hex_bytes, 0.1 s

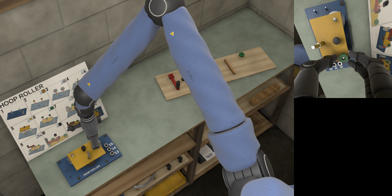R -255 1324 805, 0 100 1, -33 -1 94, 30, tips 0 -27 177, 15 26 178, -15 26 178. Base. Camera 1407, -1 79 62, 100 2 0

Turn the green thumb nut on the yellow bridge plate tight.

800800800800800800D7C8008418008007C38018007D4800800800800
